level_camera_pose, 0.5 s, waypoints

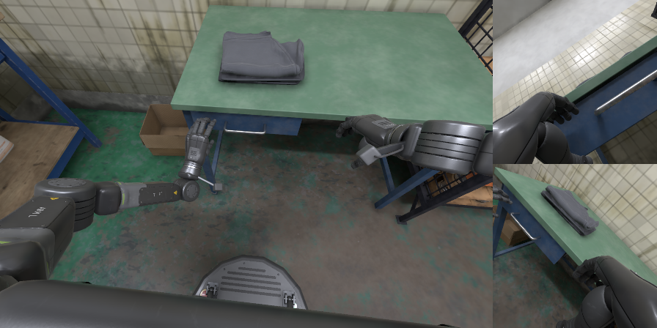R 252 441 311, -3 99 13, -20 -13 97, 73, tips 15 2 125, 21 90 126, 4 91 125, -12 91 122, -27 92 108. L -129 593 492, 25 33 91, -9 94 -32, 69, tips 14 -3 125, 24 -88 127, 4 -86 126, -13 -87 123, -29 -89 110. Base. Head 6 54. Camera 1324, -1 86 52, 100 1 0
R563610328497599513480487597073t500500500i500500500m500500500r500500500l500500500 L468648373525533591491594468069t500500500i500500500m500500500r500500500l500500500 B500500500 E500500

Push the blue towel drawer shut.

L465645362525543586487590458078t500503499i497495498m500494499r500495499l502495498
